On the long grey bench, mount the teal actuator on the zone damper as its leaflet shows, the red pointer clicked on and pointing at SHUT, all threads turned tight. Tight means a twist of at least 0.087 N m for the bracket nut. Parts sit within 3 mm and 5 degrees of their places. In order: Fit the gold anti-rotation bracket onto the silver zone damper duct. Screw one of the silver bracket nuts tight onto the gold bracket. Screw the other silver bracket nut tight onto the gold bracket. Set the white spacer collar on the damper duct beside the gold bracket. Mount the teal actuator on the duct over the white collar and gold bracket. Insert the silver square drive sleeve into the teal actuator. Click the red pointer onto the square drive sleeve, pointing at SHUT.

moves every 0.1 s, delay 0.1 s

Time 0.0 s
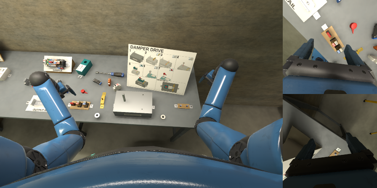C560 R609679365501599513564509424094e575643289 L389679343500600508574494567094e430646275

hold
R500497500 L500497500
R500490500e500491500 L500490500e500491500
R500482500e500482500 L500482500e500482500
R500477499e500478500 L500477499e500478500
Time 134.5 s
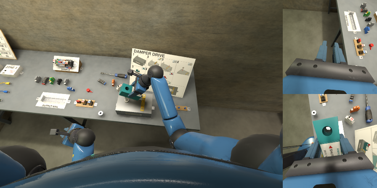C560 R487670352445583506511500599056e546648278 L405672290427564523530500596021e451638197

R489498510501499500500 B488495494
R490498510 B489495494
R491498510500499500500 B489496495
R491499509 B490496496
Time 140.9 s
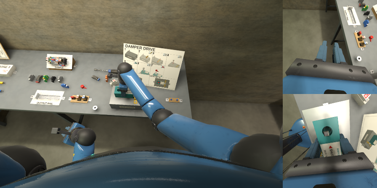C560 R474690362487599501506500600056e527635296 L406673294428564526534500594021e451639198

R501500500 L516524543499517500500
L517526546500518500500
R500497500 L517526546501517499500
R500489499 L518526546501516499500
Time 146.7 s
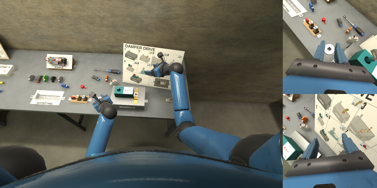C560 R518671396447565555572500570071e554646285 L439680347452560564579496562031e445652233

L545475507
L548480507499499499500
L549487507496498499500
L548494506495497500500
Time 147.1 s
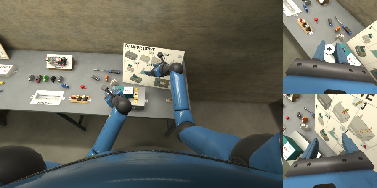C560 R518671396447565555572500570071e554646285 L458668350453560565578494563031e448653244

L538497505496498501500
L525499503496499501500
L512499501
L503499500
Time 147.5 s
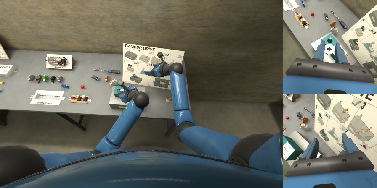C560 R517672396447565555572500570071e554646284 L474667352450564559576499565031e457652256

hold
hold
L492501509500499500500
L484502519
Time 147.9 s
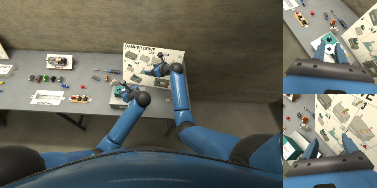C560 R518671396447565555572500570071e555646285 L475667352450564558576500565031e458652258

L477502525
L475503525
L483504518
L492505509
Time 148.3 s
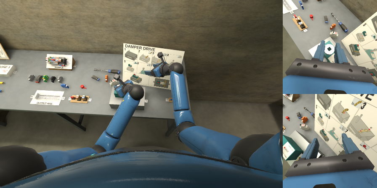C560 R517672396447565555572500570071e554646284 L466668362449564558575500566031e457651261

L498506502
L500508499
L500513499
L499518501
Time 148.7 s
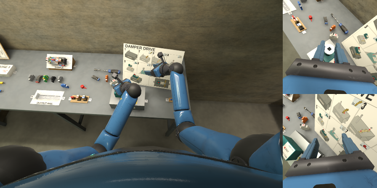C560 R517671396447565555572500570071e554646285 L464671364450564558575500566031e457651262

L499518500
L499516500
L499513500
L499508500
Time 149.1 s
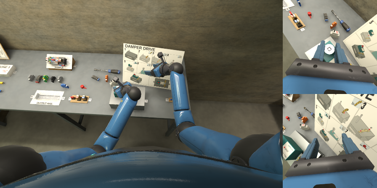C560 R517671396447565555572500570071e554646285 L464678364450564558575500566031e456651260

L499504500
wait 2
L499502500500500500515
L499501500
hold
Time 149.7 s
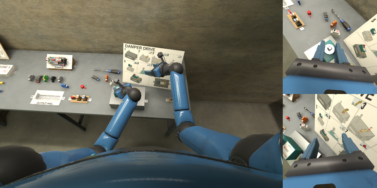C560 R517671396447565555572500570071e554646285 L464680365449564558575500566031e456651260

hold
hold
hold
hold
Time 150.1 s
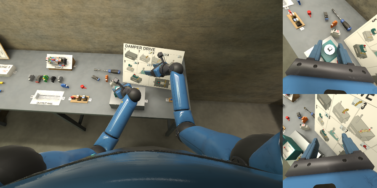C560 R518672396447565555572500570071e554646284 L464681364449564558575500566046e456651260

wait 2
L500499500
L502494498
L504485495
L499482499499500500500
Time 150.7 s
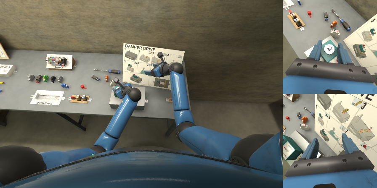C560 R518671396447565555572500570071e554646285 L465679364450564558575500566046e456651260

L487487510497500499500
L475495521496500498500
L466503528496500498500
L460510529495501498500
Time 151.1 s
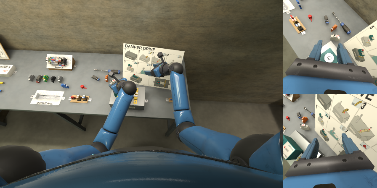C560 R517671396447565555572500570071e554646285 L457675370451568555575501566046e456651264

L458514527494501497500
L457516523494501497500
L456517519495501497500
L455518515495502497500
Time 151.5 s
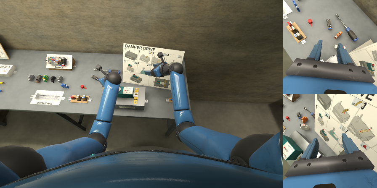C560 R518672396447565555572500570071e554646284 L439681381455574549576504565046e454649273

L454519513495502497500
L454520510496501496500
L454520507496501496500
L454521504496501496500
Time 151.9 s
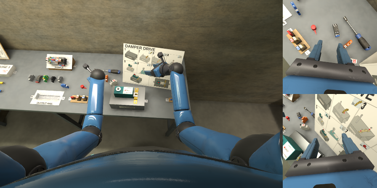C560 R518671396447565555572500570071e554646285 L418690386460580545578504563046e448646280

L454523502497501495500
L455523500497501495500
L456523498496500495500
L462520497497500495500
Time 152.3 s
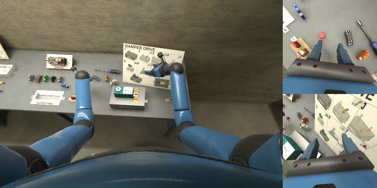C560 R518671396447565555572500570071e554646285 L398700387467585540579502561046e439643286

L473514498498500496500
L484508498498500498500
hold
L500500499
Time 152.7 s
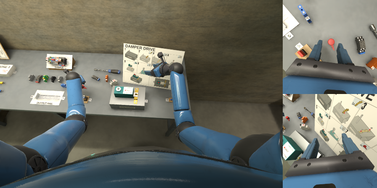C560 R518672396447565555572500570071e555646284 L387706387471588537579500561046e432639291

hold
hold
hold
L499509506
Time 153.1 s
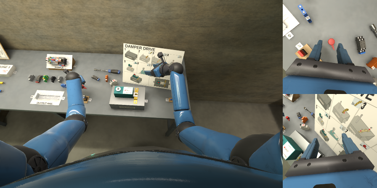C560 R517671396447565555572500570071e554646285 L387706387471588537579500561046e432639291

L498518511
L498519511
L497517508
L497515506500500499500
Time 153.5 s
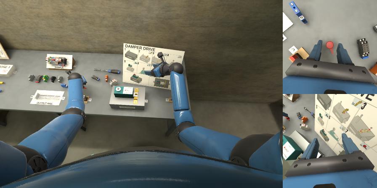C560 R518671396447565555572500570071e554646285 L386713390471588537579500561046e430635297

L497512504
L498506502
hold
hold
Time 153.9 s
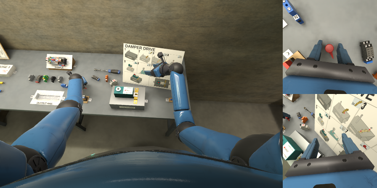C560 R518671396447565555572500570071e554646285 L385717392472588537579499561046e427629304

L501499499500500500460
L500500500500500500460
L500500500500500500460
L500500500500500500464
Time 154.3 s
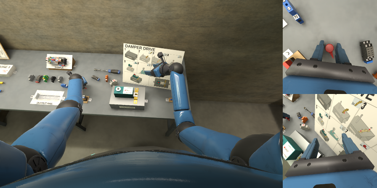C560 R518671396447565555572500570071e554646285 L385717392472588537579499561029e427629304

hold
hold
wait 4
L500490500
L502479500501500501500
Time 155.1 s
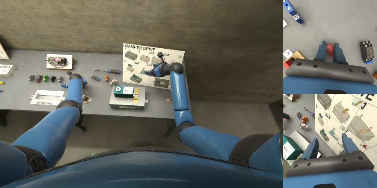C560 R518671396447565555572500570071e554646285 L385717392472588537579499561024e427629304

L509472498504499501500
L517470494506498501500
L526468490507498502500
L533467488507497502500
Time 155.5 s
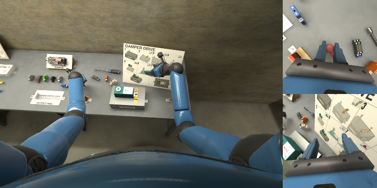C560 R518672396447565555572500570071e554646284 L389707391470586541578497562024e433638293

L538467486507497500500
L540466486506497499500
L540466486505497499500
L540466486505497499500
